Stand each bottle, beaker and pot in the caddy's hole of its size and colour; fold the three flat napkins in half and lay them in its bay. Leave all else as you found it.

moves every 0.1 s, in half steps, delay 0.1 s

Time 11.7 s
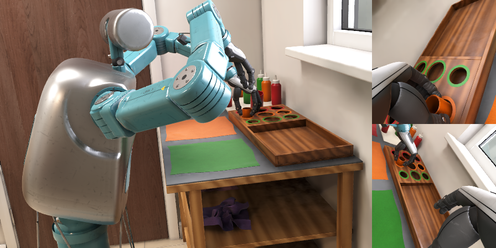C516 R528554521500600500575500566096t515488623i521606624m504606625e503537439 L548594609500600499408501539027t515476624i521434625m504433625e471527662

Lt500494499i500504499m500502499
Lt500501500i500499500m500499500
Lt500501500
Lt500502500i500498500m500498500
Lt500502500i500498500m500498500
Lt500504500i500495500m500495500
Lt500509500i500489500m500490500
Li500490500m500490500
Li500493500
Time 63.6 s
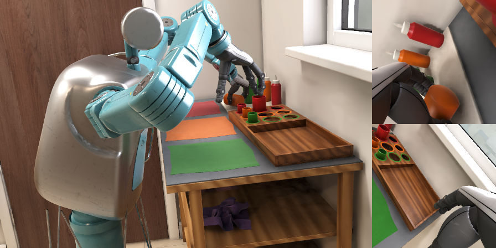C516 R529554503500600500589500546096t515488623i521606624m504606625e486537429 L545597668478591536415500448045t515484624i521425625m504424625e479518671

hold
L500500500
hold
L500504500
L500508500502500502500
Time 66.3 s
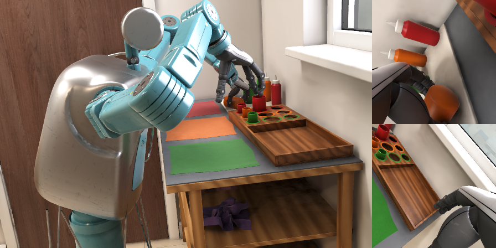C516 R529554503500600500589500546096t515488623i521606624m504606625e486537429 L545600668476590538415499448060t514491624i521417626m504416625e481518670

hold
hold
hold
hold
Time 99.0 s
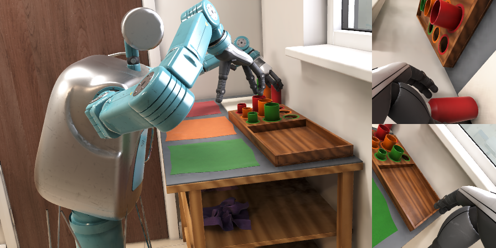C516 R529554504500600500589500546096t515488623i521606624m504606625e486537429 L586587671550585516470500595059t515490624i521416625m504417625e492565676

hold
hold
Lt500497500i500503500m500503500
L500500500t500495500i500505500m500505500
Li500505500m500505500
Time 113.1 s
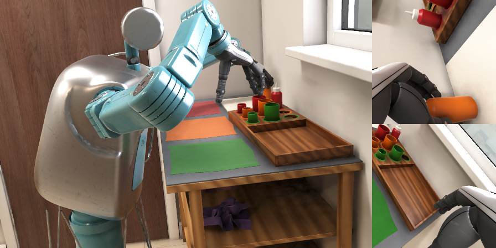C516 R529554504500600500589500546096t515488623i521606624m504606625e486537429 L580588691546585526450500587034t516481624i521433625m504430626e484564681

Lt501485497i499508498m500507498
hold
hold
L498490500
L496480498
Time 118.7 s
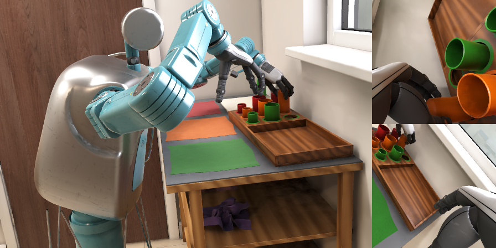C516 R529554503500600500589500546096t515488623i521606624m504606625e486537429 L581583613544585529448499585034t516481625i521433625m504431625e503568667

L500512498
L500512498
L500510500
L500510500
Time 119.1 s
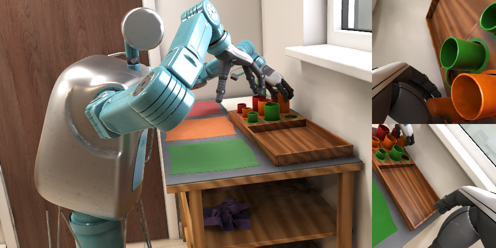C516 R529554503500600500589500546096t515488623i521606624m504606625e486537429 L581585613544585529448499585034t516481624i521433625m504431625e503569668

L500512500
L500512500
L500510500
L500506500
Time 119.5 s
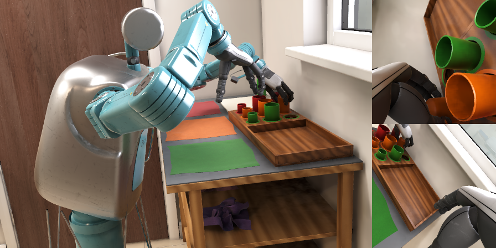C516 R529554503500600500589500546096t515488623i521606624m504606625e486537429 L581587613545585529448499585034t516481624i521433625m504431625e502570668

L500508500
L500500500
hold
hold
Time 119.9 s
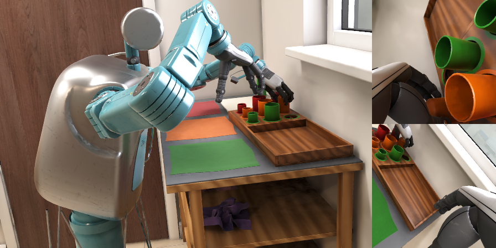C516 R529554503500600500589500546096t515488623i521606624m504606625e486537429 L581588612544585529448499585034t515481624i521433625m504431625e502570668

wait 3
Lt500483497i499508498m501508498
Lt500493499i500503499m500503499
Lt500501500i500499500m500499500
Lt500501500i500499500m500499500
Lt500502500i500498500m500498500
Lt500502500i500498500m500498500
Lt500504500i500494500m500494500
Lt500507500i500488500m500491500
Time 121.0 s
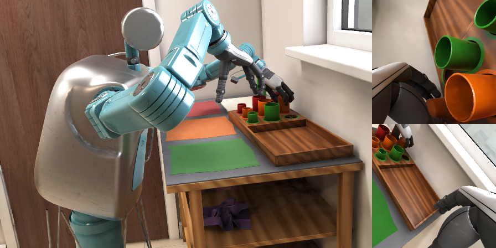C516 R529554503500600500589500546096t515488623i521606624m504606625e486537430 L581588612544585529448499585040t515484625i521430625m504428625e502570668

Lt500504500m500492500
Lt500501500
hold
hold
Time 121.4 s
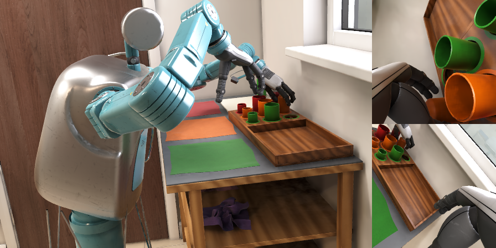C516 R529554503500600500589500546096t515488623i521606624m504606625e486537430 L581588612544585529448499585054t515488625i521419625m504419626e502570668

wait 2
L496490498
L490478495
L481456490
L475440484
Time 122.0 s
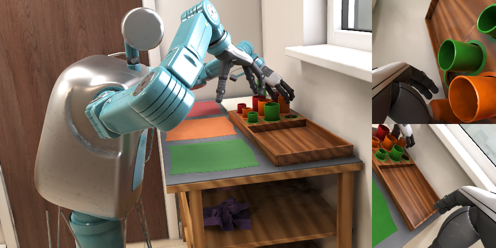C516 R529554504500600500589500546096t515488623i521606624m504606625e486537429 L579581611545585529448499585054t515488625i521419625m504419626e503568668

L473434486
L472438497t500502500i500498500m500498500
L470456523m500497500
L470476549t500502500i500498500
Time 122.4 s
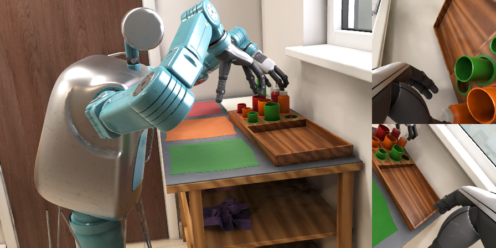C516 R529554503500600500589500546096t515488623i521606624m504606625e486537429 L573570611545585529448499585057t515489625i521417625m504417625e503563668

L472490567500498500500
L473494575500496500500
L473496579
L473496579498498500500
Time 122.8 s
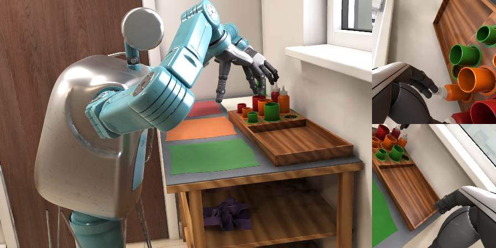C516 R529554503500600500589500546096t515488623i521606624m504606625e486537429 L567569627544585529446499584058t515490625i521417625m504416625e491562677

L477498578498498500500
L481498578500496500500
L491500579500496500500
L501502580500496500500
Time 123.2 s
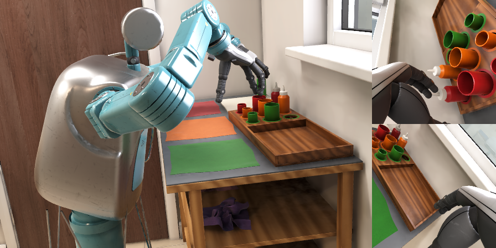C516 R529554503500600500589500546096t515488623i521606624m504606625e486537429 L563568643544585529445500583058t515490625i521417625m504416625e478560683

L507502582500496500500
L509502582500496500500
L511502581500496500500
L511502581500496500500
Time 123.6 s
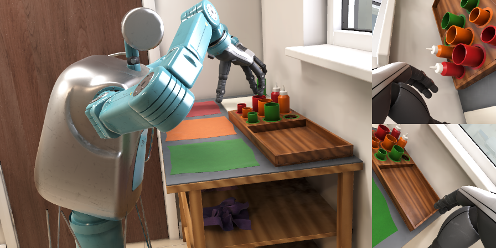C516 R529554503500600500589500546096t515488623i521606624m504606625e486537429 L565569661543585530443500582058t515490625i521417625m504416625e472558685

L511502581502496500500
L511502581502496500500
L513502581500496500500
L511502581500494500500e510494499
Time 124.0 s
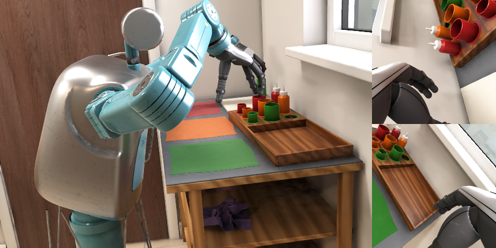C516 R529554503500600500589500546096t515488623i521606624m504606625e486537429 L567569678542585531440500580058t515490625i521417625m504416625e472558685

L511502581
L511500581502496500500
L513504579502496500500
L513508577502494500500
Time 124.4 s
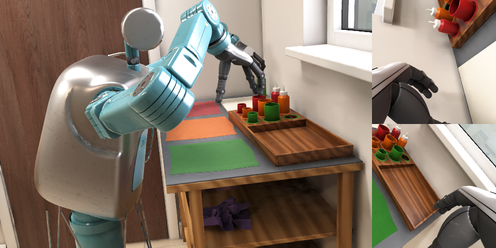C516 R529554503500600500589500546096t515488623i521606624m504606625e486537430 L570569696542585533438500579058t515490625i521417625m504416625e476558684

L516522563
L518534547
L517534529
L511526515
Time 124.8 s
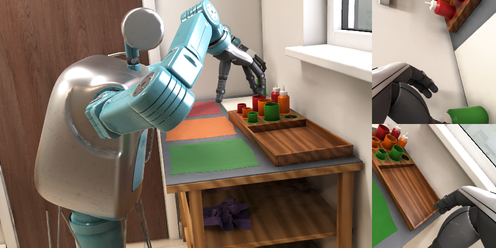C516 R529554504500600500589500546096t515488623i521606624m504606625e486537430 L573575706541585533437500578058t515490625i521417625m504416625e482559682

L507514505
hold
hold
hold
L502502502
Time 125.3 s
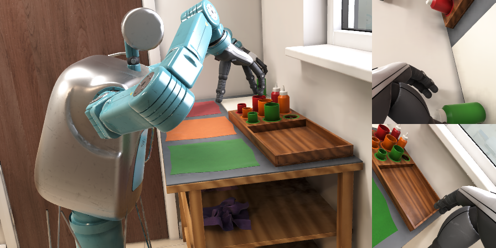C516 R529554503500600500589500546096t515488623i521606624m504606625e486537430 L574577707541585534437500577058t515490625i521417625m504416625e483560681

L504508504
L507516505
L511524509
L513528511500498500500
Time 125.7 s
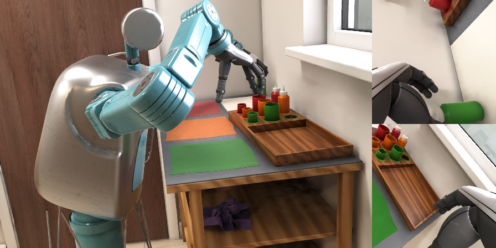C516 R529554504500600500589500546096t515488623i521606624m504606625e486537430 L575580708541585534437500577058t515490625i521417625m504416625e485560681

L513528511
L513526511
L513526509
L509520507
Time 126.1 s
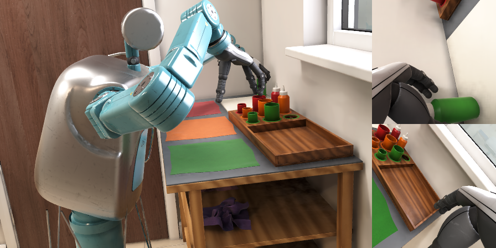C516 R529554503500600500589500546096t515488623i521606624m504606625e486537430 L578586711541585534436500577058t515490625i521417625m504416625e488562679

L504512504
L502504502
hold
hold
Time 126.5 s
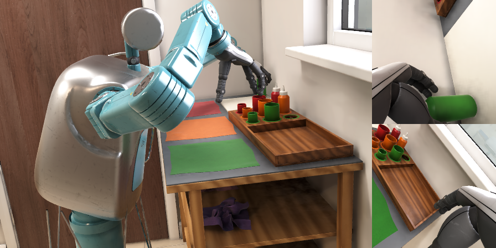C516 R529554503500600500589500546096t515488623i521606624m504606625e486537430 L579588711541585534436499577058t515490625i521417625m504416625e489562678

Lt500497500i500503500m500503500
Lt500495500i500505500m500505500
Li500505500m500505500
Lt500496500i500505500m500505500
Lt500496500i500505500m500505500
